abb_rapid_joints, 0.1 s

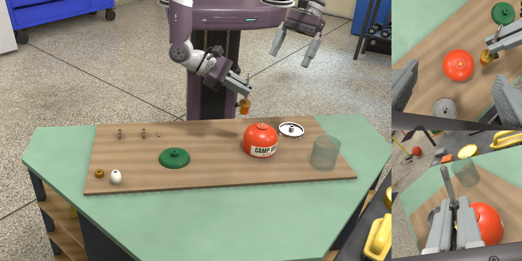R joints 1 35 53 82 -76 -62 -150, 467 -9 225, 32 84 -43, 84 -47 -29, 9. L joints 0 11 33 103 59 27 75, 473 103 326, 30 -39 -87, -79 -62 0, 94. Torso joints 936. Base. Camera 1385 -281 711, -82 11 -56, 12 99 3
T_ROB_R: MoveAbsJ [1.4,34.6,53.1,81.9,-75.7,-61.6,-150.1], vmax, fine, tool0;
T_ROB_R: g_MoveTo 9.1;
T_ROB_L: MoveAbsJ [0.2,10.7,32.8,102.8,59.5,27.2,75.3], vmax, fine, tool0;
T_ROB_L: g_MoveTo 94.0;
Set_torso [936.3];
Set_base [0.0,0.0,0.0];

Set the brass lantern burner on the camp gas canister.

T_ROB_R: MoveAbsJ [-1.2,37.1,52.4,77.4,-77.5,-62.8,-154.2], vmax, fine, tool0;
T_ROB_R: g_MoveTo 0.0;
Set_base [-0.1,0.1,0.0];
